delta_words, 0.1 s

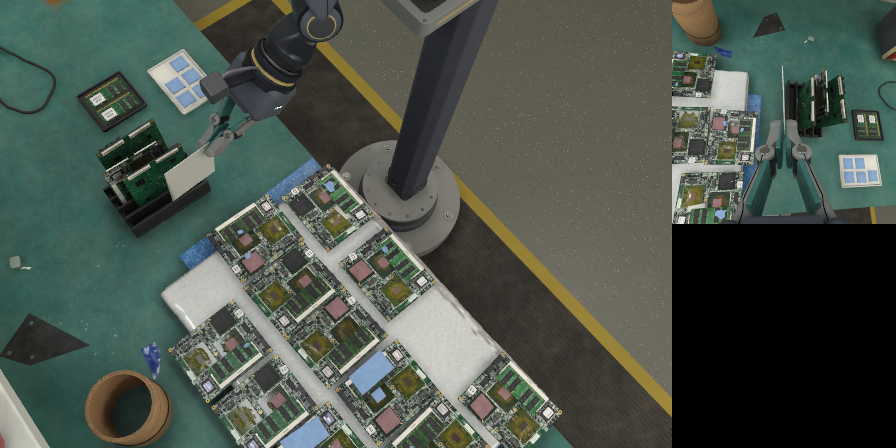R -129 737 408, -58 75 -31, -65 -19 73, 2. Camera 925, 4 93 37, 100 -4 0

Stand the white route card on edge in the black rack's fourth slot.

R left 32 down 11 away 6 tipnear 7 cw 3 tipright 6 close 2
